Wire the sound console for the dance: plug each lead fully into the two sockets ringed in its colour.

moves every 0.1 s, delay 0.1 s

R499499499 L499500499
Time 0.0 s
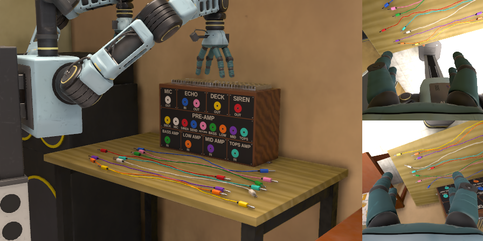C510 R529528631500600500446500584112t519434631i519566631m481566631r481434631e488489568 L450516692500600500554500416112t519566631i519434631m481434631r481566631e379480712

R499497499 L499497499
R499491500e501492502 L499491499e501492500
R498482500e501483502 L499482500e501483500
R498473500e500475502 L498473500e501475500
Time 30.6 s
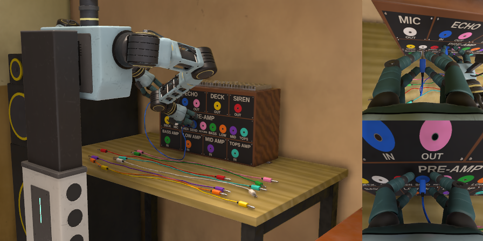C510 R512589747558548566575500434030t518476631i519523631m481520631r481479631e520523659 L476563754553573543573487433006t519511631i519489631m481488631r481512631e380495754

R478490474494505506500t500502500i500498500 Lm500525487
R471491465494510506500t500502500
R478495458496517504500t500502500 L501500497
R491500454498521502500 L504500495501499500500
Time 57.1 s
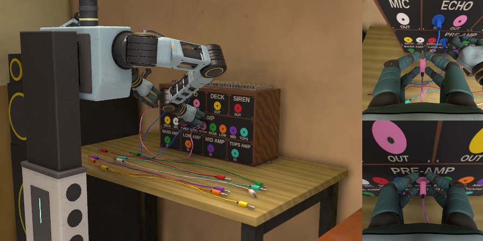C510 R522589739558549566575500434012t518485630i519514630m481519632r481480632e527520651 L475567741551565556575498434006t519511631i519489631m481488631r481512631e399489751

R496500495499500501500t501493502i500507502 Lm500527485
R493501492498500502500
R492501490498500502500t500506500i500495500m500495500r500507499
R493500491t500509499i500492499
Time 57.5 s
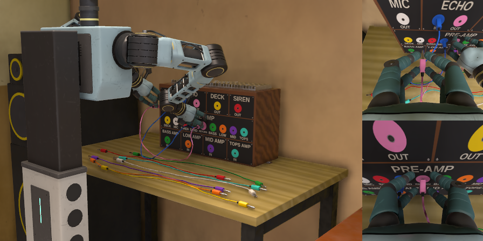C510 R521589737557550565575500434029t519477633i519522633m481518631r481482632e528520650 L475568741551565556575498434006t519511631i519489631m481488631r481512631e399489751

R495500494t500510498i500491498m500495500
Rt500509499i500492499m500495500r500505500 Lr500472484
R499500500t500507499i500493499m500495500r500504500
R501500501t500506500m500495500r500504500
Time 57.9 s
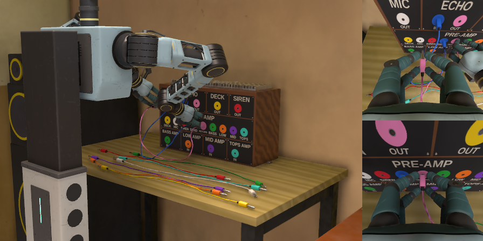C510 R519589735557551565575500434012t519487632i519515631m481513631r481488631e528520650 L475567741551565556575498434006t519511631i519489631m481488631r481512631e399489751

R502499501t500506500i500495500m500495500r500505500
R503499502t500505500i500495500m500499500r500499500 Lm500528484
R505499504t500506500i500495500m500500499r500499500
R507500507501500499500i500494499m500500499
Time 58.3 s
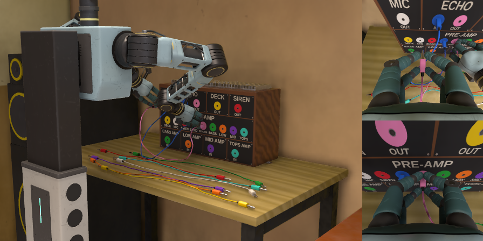C510 R519589736557551565575500434000t519494632i519509631m481510632r481491632e528520650 L475567741551565556575498434006t519511631i519489631m481488631r481512631e399489751

R508500508502500499500i500493499
R509500509502500498500i500492499
R509501509502500498500t499505498i500495498m500499500r500502500
R508500508t499507496i500492495m500495498r500505498
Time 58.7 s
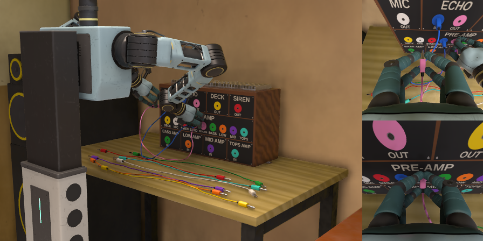C510 R521589737557550565575500434000t519496633i519508633m481510631r481490631e528520650 L474567741551565556575498434006t519511631i519489631m481488631r481512631e399489751

R509500508i500492495
Rt500506497i500492496m500495499
hold
Ri500493496 Lm500529484
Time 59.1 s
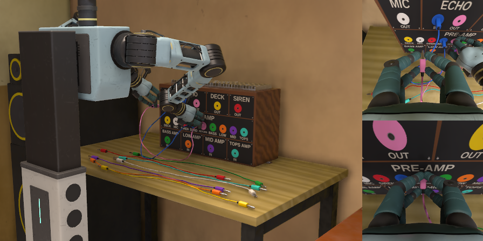C510 R521589738557550565575500434000t518497632i519508632m481510630r481491630e527520650 L474567740551565556575498434006t519511631i519489631m481488631r481512631e399489751

R508500508
Rt500505497 Lm500529483
Ri500493497
R507500507t500502498i500495497m500496499r500503499 Lr500471483
R506500505t500493499i500503499m500502500r500497500
R504500503t500484500i500511500m500507501r500491501
R502500500t500482500i500513500m500509501r500489501
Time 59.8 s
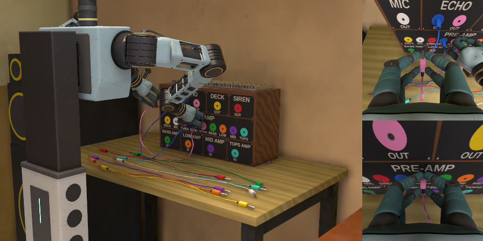C510 R521589738557550565575500434000t519493631i519510631m481511629r481490629e527520651 L474567740551565556575498434006t519511631i519489631m481488631r481512631e399489751

R500500498t500488500m500510502r500489501
R496499495t500494500r500494501
R492496491499501501500m500502501r500498501
R487491485497502504500i500501500
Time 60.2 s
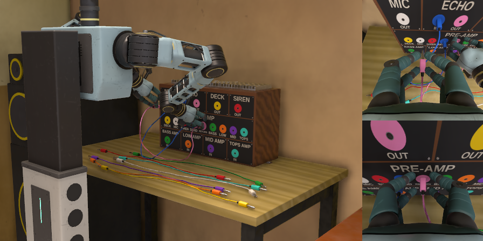C510 R521589738558549566575500434026t519479631i519521631m481520631r481479631e528521650 L475568741551565556575498434006t519511631i519489631m481488631r481512631e399489751

R479489476495505505500t500501500i500499500r500501500
R470490465496510506500
R463494456498516504500
R460497450501521502500 Lr500470483
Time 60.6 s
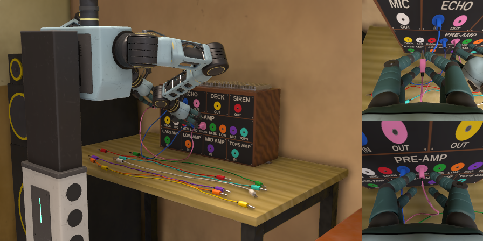C510 R513586729559555559570501429025t519479631i519521631m481520631r481480631e529519649 L475567741551565556575498434006t519511631i519489631m481488631r481512631e399489751

R467500450502523500500 Lm500530482
R482502453502525499500
R502506458500525499500 L500499498
R520508462499526500500 L502497496500499500500
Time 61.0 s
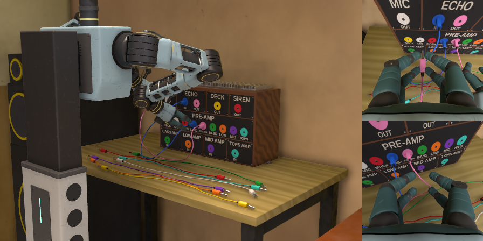C510 R504586712572555543549503413025t519479631i519521631m481520631r481480631e525525652 L474567741551565556575498434006t519511631i519489631m481488631r481512631e399489751

R531509464499526500500 L508492489500497499500
R537509465499526500500 L516484479500493499500
R538510465499526501500 L526481473500493498500
R539510466499525501500 L536484476501494498500
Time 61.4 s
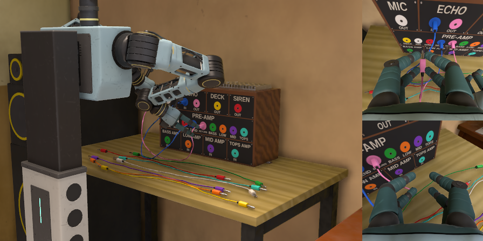C510 R515589700581555520522502402025t519479631i519521631m481520631r481480631e526529649 L478564737549565558578497438006t519511631i519489631m481488631r481512631e402488750

R539510466499525501500e510499485 L543492485503498498500
R539509467498525500500e510489490 L548501496505503498500
R538508468498525501500e510486491 L549507504506506498500
R536508469499524501500e509486491 L548510508506507498500r500470482
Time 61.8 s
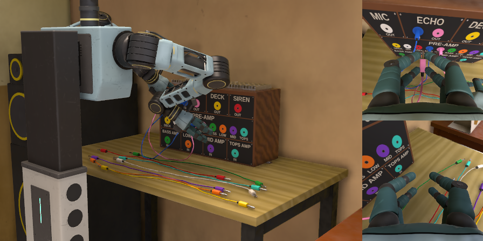C510 R528593688582557495493501400025t519479631i519521631m481520631r481480631e530529643 L493562733548562562580498439006t519511631i519489631m481488631r481512631e416488744

R530506473500520501500e508489491 L541508509505506498500m500530481
R523505478500516500500e506493492 L531505508
R514503486500510500500 L519503506502503498500
R506501492 L509501505r500469482
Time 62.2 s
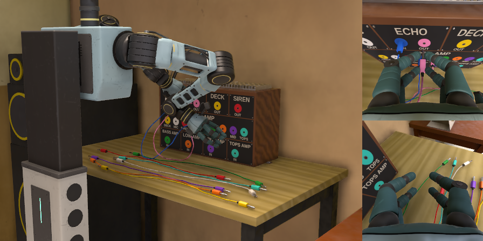C510 R539596679578557476470501405025t519479631i519521631m481520631r481480631e533525639 L507565736553558562576500435006t519511631i519489631m481488631r481512631e425492741

R501500497
R499499499500501500500
hold
Lm500530481
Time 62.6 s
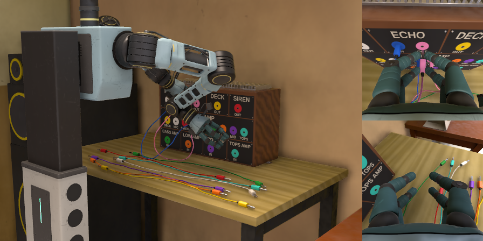C510 R540596678577557473467500406025t519479631i519521631m481520631r481480631e534525638 L508565737554557562575500434006t519511631i519489631m481488631r481512631e425493740

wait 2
L500500501
L501501504500499500500
L504501507m500531481
L506501509
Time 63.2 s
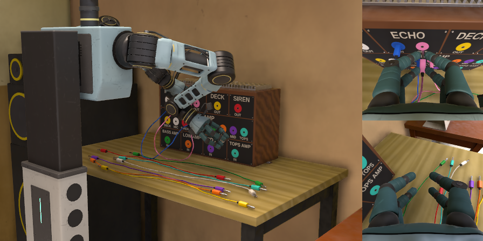C510 R540596678577557473467500406025t519479631i519521631m481520631r481480631e534525638 L508565737554557562575500434006t519511631i519489631m481488631r481512631e425493740

L507500509500499500500
L507498509
L508497509503500498500r500468481
L508497510506500495500
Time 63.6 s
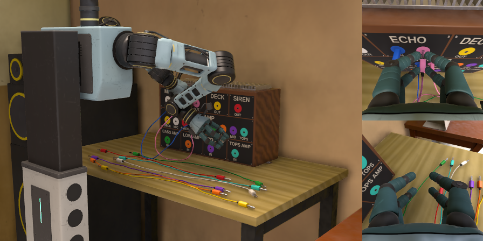C510 R540596678577557473467500406025t519479631i519521631m481520631r481480631e534525638 L511566741553557562576500435006t519511631i519489631m481488631r481512631e426494740

L508499510510500491500
L508500510513500488500
R500500500 L507501510516500486500
L508501510517500485500
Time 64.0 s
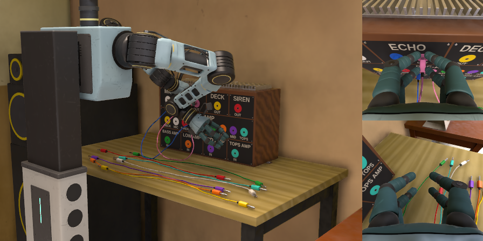C510 R540596678577557473467500406025t519479631i519521631m481520631r481480631e534525638 L513565744557547567576500435006t519511631i519489631m481488631r481512631e428496739

L507502509514500488500
L506501507510500491500
L506501508506500494500
hold
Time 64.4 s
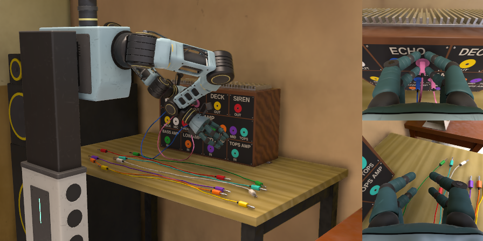C510 R539595678577557473467501406025t519479631i519521631m481520631r481480631e534525639 L515565745562528573576500435006t519511631i519489631m481488631r481511631e432500737

hold
hold
R506502495499503500500 L504501506t500496500i500504500m500517492r500483492
R512504488499508500500 L502501505t500506500i500493500m500504497r500497497
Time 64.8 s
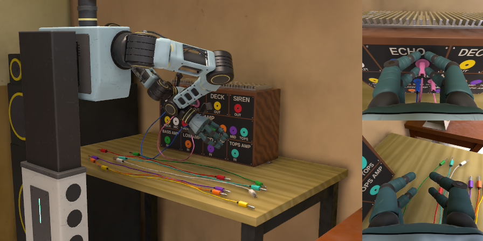C510 R539595678577557473467501406025t519479631i519521631m481520631r481480631e534525639 L515565745563526573576500435006t519511631i519489631m481488631r481511631e432501737

R522506478500514500500 L500501502t500510500i500490500m500500497r500501498
R529507469500519500500 L498501499m500500498r500503498
R533507462500523500500 L496500497t500509501i500493501m500499499r500503499
R534507458500524500500 L494499494500500501500t500507501m500498500r500503500
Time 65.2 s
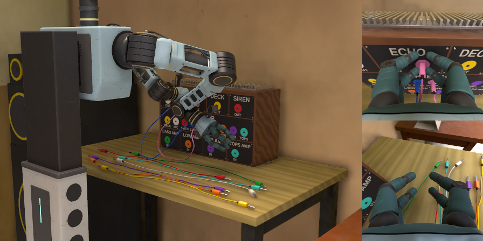C510 R546597672573557463455500411025t519479631i519521631m481520631r481480631e536526634 L515565745563525573576500435017t519516630i519483630m481486629r481514629e432501737

R535507457500525500500 L489495489497500503500t500503500m500497500r500504501
R535508458500525500500 L484491484493499506500t500499500m500496501r500504502
R533510461500525500500 L477489476489496509500i500500499m500496502r500504502
R530515464500524499500 L472490470487493512500i500501500
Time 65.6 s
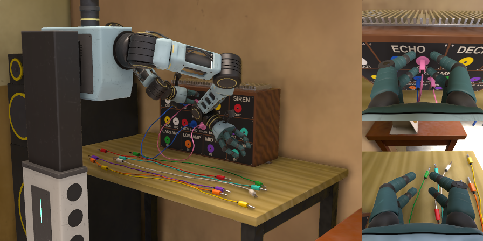C510 R558600657559557443431500428025t519479631i519521631m481520631r481480631e539527626 L512564742562529573576500435026t519522631i519480631m481483629r481517630e431499737

R525521470500523499500 L467494465486488512500m500498501
R519525476500520499500 L464499463486484511500
R513523484500515500500 L463503464487481510500
R507518490500509500500 L463506469489480508500
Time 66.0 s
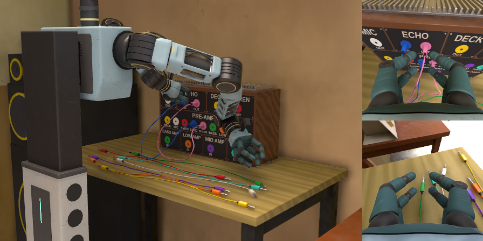C510 R566606647543557430415500447025t519479631i519521631m481520631r481480631e538531623 L504562733552545573581500442024t519520631i519480631m481480631r481520631e430496737

R503510495 L465509481491478505500
L468513493494477502500e508509495
L470516503496476500500i500499500e508505493
L471517509498475498500e507500493
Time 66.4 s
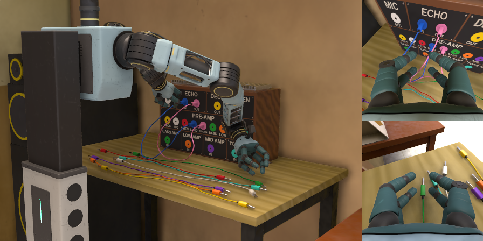C510 R569612643535557426410500457025t519479631i519521631m481520631r481480631e536534625 L490565724528558576594501465023t519520631i519480631m481480631r481520631e433499736

L471517511499475498500e507499492
L472517511499475497500e505500495
R499499500 L472517511499475497500e505501495
L472517512499475497500e503507498
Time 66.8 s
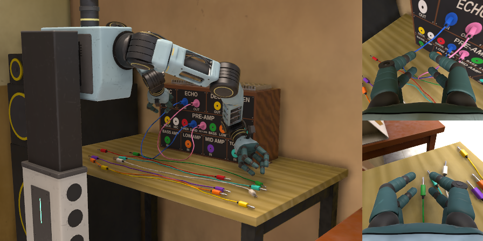C510 R569612643535557426410500457025t519479631i519521631m481520631r481480631e537534625 L481571727507560580600498493024t519520631i519480631m481480631r481520631e435499733

L472517512499475497500
L472517512500475497500
L472518511500475498500e498510504
L472518511500475498500e499506502
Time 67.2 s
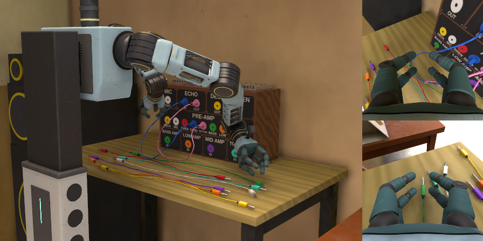C510 R569612643536557426410500456025t519479631i519521631m481520631r481480631e537534625 L471577731486560578597494523024t519520631i519480631m481480631r481520631e435502734

L472517511500475497500
R499499499 L472517511501475497500
L472518511501476497500
L474519512501476498500
